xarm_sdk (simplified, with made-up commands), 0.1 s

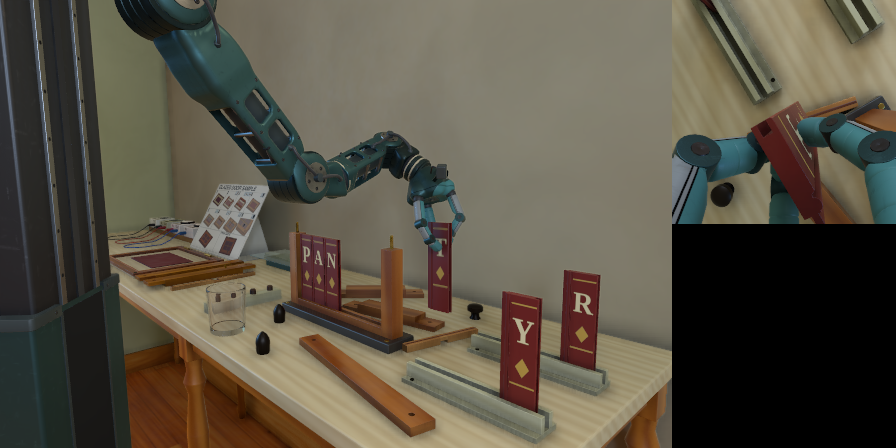R 519 246 204, 16 -37 -91, -88 35 -30, 4, tips 0 -6 149, 16 9 152, -5 3 151. Base. Camera 292 -654 364, 2 99 -13, 100 -2 -2
arm.set_servo_cartesian([519.0, 246.3, 204.3, -161.5, -15.9, -117.0])
arm.set_gripper_position(21)
arm.move_thumb(0.0, -5.7, 148.6)
arm.move_index(16.1, 9.3, 152.2)
arm.move_middle(-5.4, 3.1, 150.8)
base.move(0.0, 0.0, 0.0)

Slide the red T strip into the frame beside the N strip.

arm.set_servo_cartesian([463.7, 279.9, 204.1, -162.1, -15.4, -117.8])
arm.set_gripper_position(190)
arm.move_thumb(0.0, 17.5, 131.4)
arm.move_index(-22.4, -12.4, 119.8)
arm.move_middle(27.8, -15.8, 117.4)
base.move(0.2, 0.0, 0.0)
